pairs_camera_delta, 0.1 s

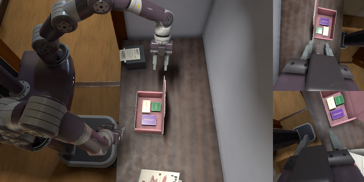R -95 168 978, 18 -8 98, 97 17 -16, 70. L 110 -112 1030, -1 84 54, -99 -7 10, 40. Base. Camera 1119, -6 -43 -90

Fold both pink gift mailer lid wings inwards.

R: position x=+7 y=+2 z=+2 rotation rx=+0.0 ry=-0.3 rz=+0.1 | L: position x=+7 y=+3 z=+3 rotation rx=+0.0 ry=-0.4 rz=+0.2 | base forward=+1 left=+0 turn_left=+0.0
